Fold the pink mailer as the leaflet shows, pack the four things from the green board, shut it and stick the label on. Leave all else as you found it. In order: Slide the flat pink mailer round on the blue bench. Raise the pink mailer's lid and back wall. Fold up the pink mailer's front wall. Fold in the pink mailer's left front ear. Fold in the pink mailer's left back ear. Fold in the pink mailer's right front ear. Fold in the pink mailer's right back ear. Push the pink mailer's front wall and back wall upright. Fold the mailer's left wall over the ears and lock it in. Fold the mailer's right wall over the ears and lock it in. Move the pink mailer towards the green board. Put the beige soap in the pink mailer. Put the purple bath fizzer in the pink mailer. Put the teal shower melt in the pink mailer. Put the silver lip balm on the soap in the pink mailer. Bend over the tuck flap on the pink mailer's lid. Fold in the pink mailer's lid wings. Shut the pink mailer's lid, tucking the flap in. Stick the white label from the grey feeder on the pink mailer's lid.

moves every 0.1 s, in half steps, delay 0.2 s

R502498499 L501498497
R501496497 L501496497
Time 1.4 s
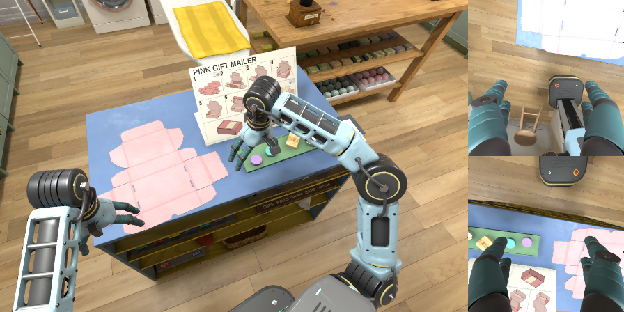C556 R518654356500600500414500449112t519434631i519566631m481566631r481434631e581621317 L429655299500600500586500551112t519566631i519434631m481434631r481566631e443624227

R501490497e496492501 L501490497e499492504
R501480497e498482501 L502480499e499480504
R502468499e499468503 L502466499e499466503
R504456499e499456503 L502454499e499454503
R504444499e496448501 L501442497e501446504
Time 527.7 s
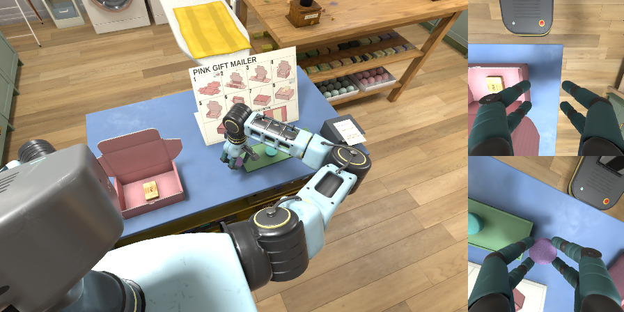C556 R504690370500600501432501427023t519476630i519515630m481517631r481474631e568629326 L398675326500600500406500465046t519531631i519469631m481469631r481531631e353636266

R367484434498422501500
R364482446498422501500e399526550
R361482455500424500500e386518550
R358480466500424500500
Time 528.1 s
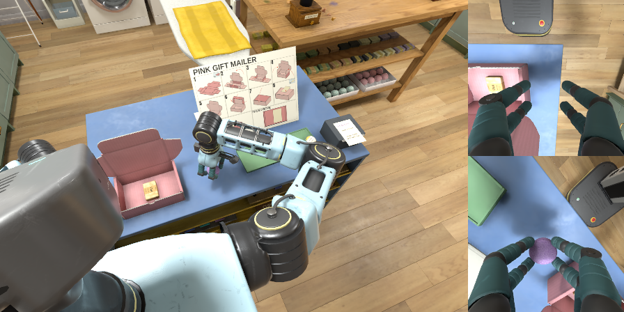C556 R483688360501600500467500406023t519476630i519515631m481517631r481474631e557634333 L398675326500600500406500465046t519531631i519469631m481469631r481531631e353636266

R355480474501424502500
R354478478501424502500
R359478481501428502500
R396484486501446502500
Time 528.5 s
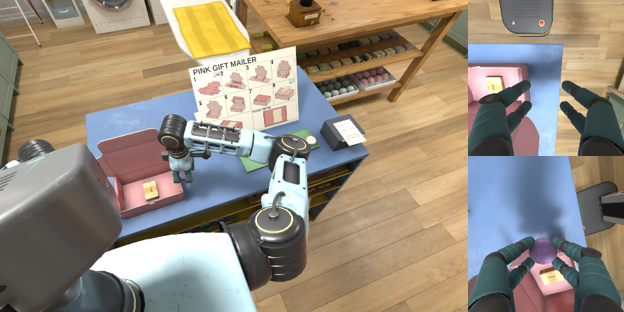C556 R458685354501600500513500401023t519476630i519515631m481517631r481474631e533637341 L398675326500600500406500465046t519531631i519469631m481469631r481531631e353636266

hold
hold
hold
R502498499
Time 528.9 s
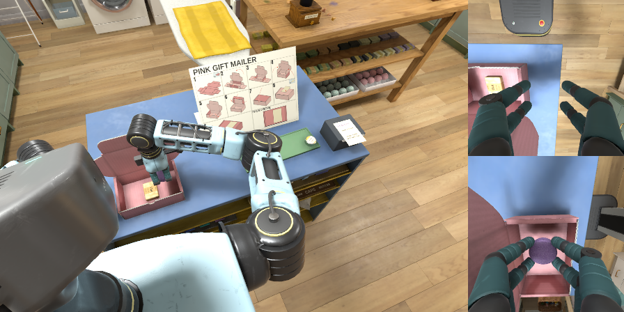C556 R445683353501600500535500406023t519476630i519515631m481517631r481474631e521636343 L397675326500600500406500465046t519531631i519469631m481469631r481531631e353636266

hold
hold
hold
hold
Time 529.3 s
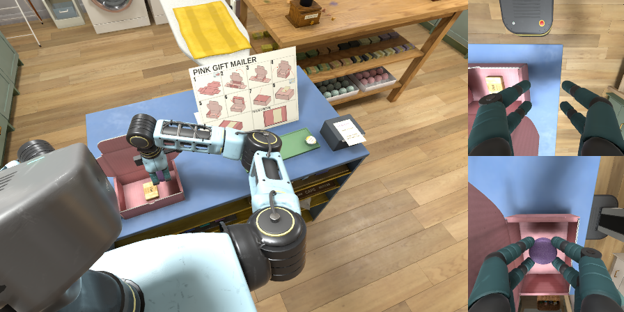C556 R445683353500600500536500407023t519476630i519515631m481517631r481474631e521636343 L398675326500600500406500465046t519531631i519469631m481469631r481531631e353636266

R504500501
hold
hold
hold
R501498497
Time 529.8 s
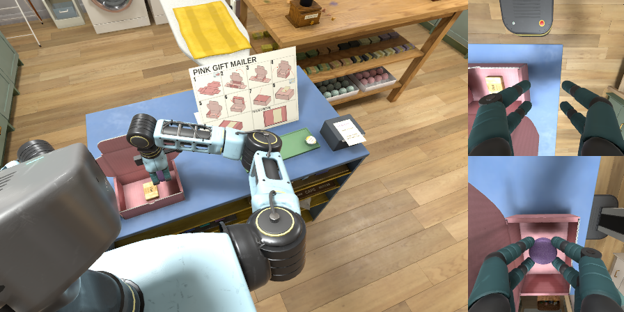C556 R445683353500600500535500406023t519476630i519515631m481517631r481474631e521636343 L398675326500600500406500465046t519531631i519469631m481469631r481531631e353636266

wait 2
R499536503
R498574507
R501604508
R502608506
R503592501
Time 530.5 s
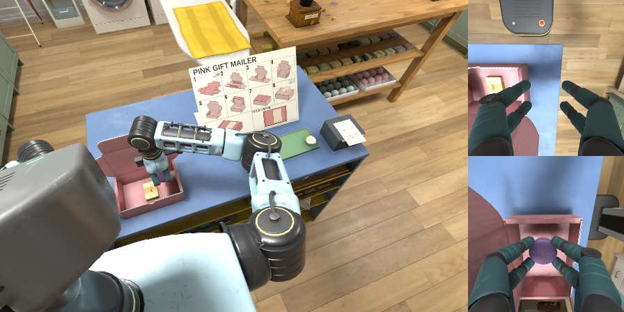C556 R445687353500600500535500406023t519476630i519515631m481517631r481474631e521637342 L398675326500600500406500465046t519531631i519469631m481469631r481531631e353636266

R504572499
R501542497
R501522497
hold
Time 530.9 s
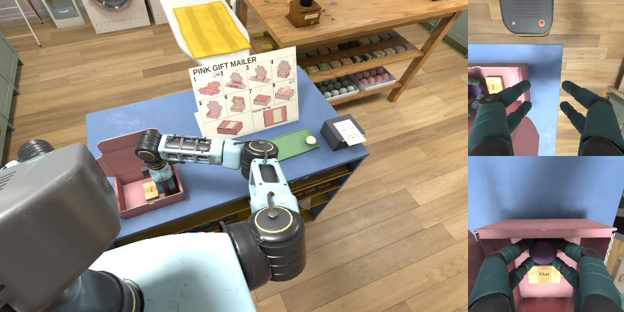C556 R445702354500600500535500406023t519476630i519515631m481517631r481474631e520642340 L398675326500600500406500465046t519531631i519469631m481469631r481531631e353636266

hold
hold
Rt500504499i500494498m500493498r500508498
R502500499t499500500i500500501m500501500r500499500
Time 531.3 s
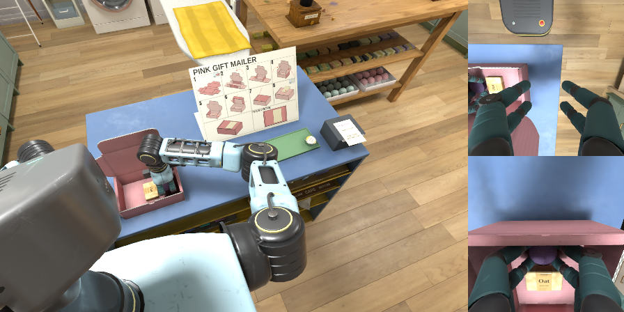C556 R445704354500600500535500406024t519476630i519516631m481517631r481474631e520643339 L398675326500600500406500465046t519531631i519469631m481469631r481531631e353636266

Rt500498500i500502500m500502500r500498500
Rt500496500i500504500m500504500r500496500
Rt500489500i500517499m500516500r500490500
Rt500484500i500524499m500522500r500485500
Rt500491500i500520499m500518499r500491500
Rt500498500i500509500m500508500r500498500
Ri500501500
